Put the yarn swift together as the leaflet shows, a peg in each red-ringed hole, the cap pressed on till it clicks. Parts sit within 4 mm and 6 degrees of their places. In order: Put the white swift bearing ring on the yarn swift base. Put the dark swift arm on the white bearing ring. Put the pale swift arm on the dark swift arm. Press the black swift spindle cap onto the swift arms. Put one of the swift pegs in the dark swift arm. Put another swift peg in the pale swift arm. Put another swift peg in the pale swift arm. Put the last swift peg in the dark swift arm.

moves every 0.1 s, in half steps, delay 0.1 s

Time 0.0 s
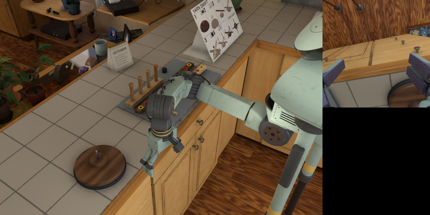C540 R495700413500600500429500430120e523676490

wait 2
R496502497498500502500
R491502492495498505500
R488504488495496507500e503498505
R483504483492496511500e503498505
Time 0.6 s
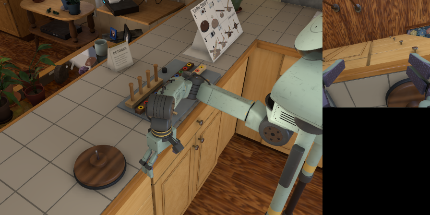C540 R494700412498600498430497429120e523677491

R475504479489494514500e505498507
R470504474485492518500e507500509
R465502469484490522500e506506511
R461498465483488526500e506506511
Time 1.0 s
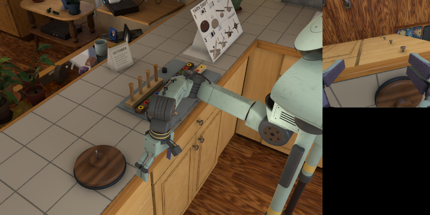C540 R488701407487599489434483427120e524676492

R456494462481484529500e508502512
R452488459480482535500e511502516
R449482457479480541500e511506516
R449474453480476543500e511508518
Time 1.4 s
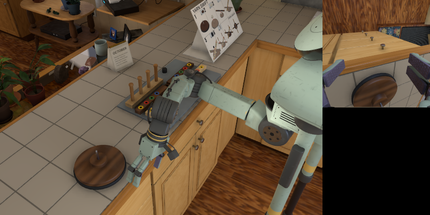C540 R479699399468591474449460423120e525677494

R452464451480474547500e511508516
R456454450481472551500e514510523
R462444449482468558500e516508523
R470434452483466562500e518508523
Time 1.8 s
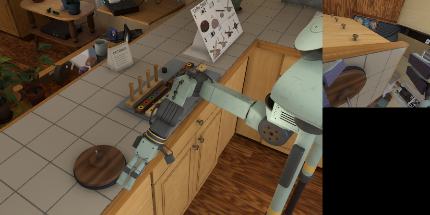C540 R469691388447571454483438424120e527678497

R478430462485466564500e523514530
R484428473486468567500e528520537
R488430490486470569500e534520538
R492436509488474569500e541526544
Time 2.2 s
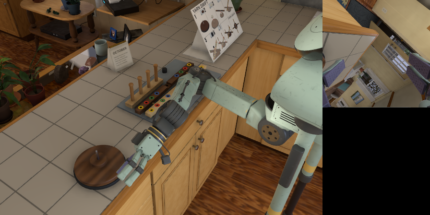C540 R464677381434537434531434432120e531680503

R501438529490478569500e550534551
R509442544490480569500e556538552
R517442554492480570500e560538551
R531442554495480574500
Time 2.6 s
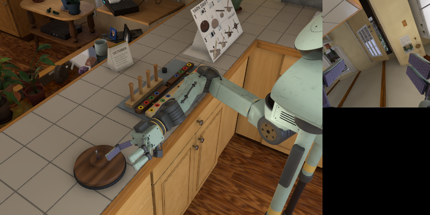C540 R465664388437500422569455444120e541685512

R552444542504478580500
R570452518514478582500
R585470501524478585500
R590492495531476589500
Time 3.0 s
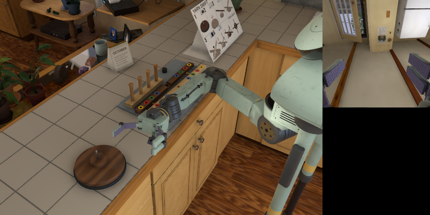C540 R477653394458474413589506456120e551691520

R582514506540480594500
R560530531550486596500
R532540560560492598500e539492519
R507544589567496593500e534522516
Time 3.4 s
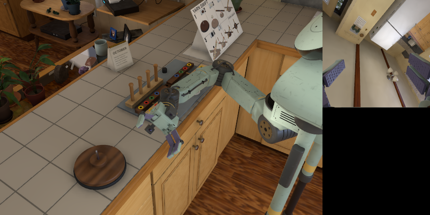C540 R492657398485486402565573480120e559685524

R486548613572498586500
R483544633576496578500
R489538642575494568500
R492534651576492556500
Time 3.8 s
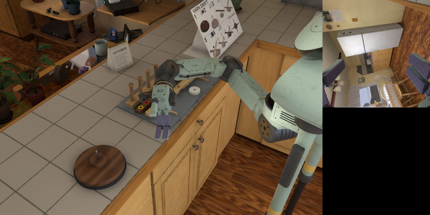C540 R491667423484528405510596527120e568683528

R499528658576492544500
R508518662573490535500
R518508664571490525500
R527498657566490516500
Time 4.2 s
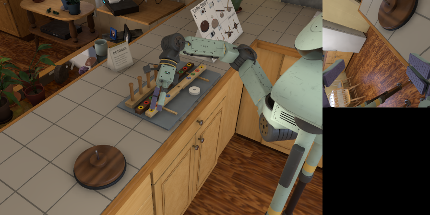C540 R492672456475566429481568571120e582671530

R537490649561490509500
R545482636556492504500e543452489
R549476624549494498500e537458488
R553474613544494493500e535458486
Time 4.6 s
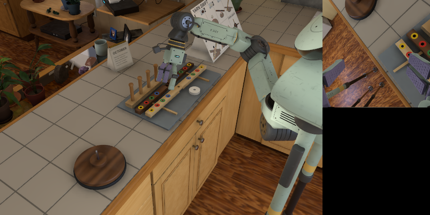C540 R500670486474588461473532591120e592660528

R554472597538496490500e529464487
R551470580532496491500
R547472567528498491500
R541474556522498490500
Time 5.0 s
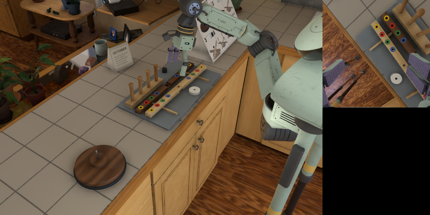C540 R511665506480597484471510595120e599654526

R534478540516498491500e510482492
R525484529511500494500e507490495
R517490517509500495500
R509494508
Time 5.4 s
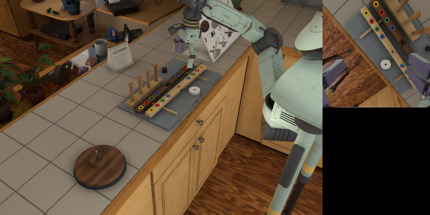C540 R518661514485599494471501596120e602650524

hold
hold
hold
B500502501
B502509504
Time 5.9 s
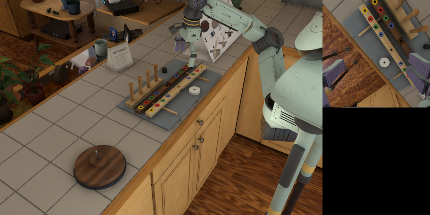C540 R518660515486599495470500595120e602649524

B503519508
B505528511
R496500497 B505533513
B505534514
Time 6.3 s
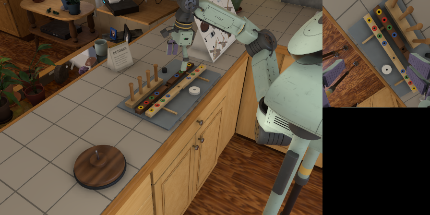C540 R508660507486599495468500595120e595649519

B505533514
B505529512
B504522509
B502512505
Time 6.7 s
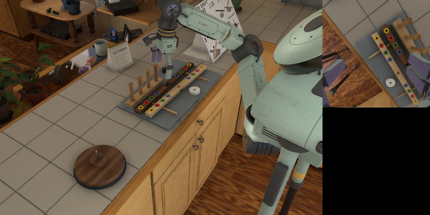C540 R493660493486599495464500593120e579649509

hold
hold
hold
hold
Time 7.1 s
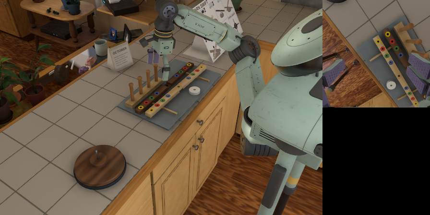C540 R492660492486599494464500593120e575649507

hold
hold
R507506505500508500460
R514514513500516502460
R528524527499530504460
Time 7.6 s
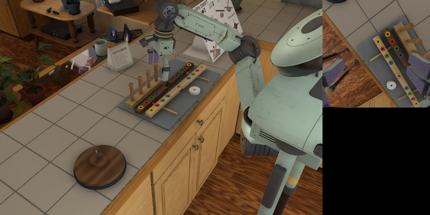C540 R492661492486599495466500594120e576649507

R538534537499542504460
R545540542499548504500
R547542543499552506500
R547540543499552506500
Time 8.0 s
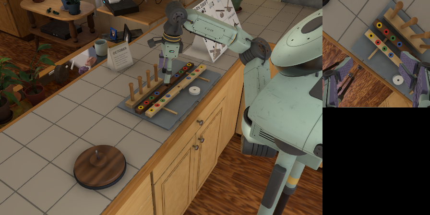C540 R499667499482598499493500600091e588652507

R549542545501552504500
R547542545501552504500
R547542545501552504500
R549542545501552504500
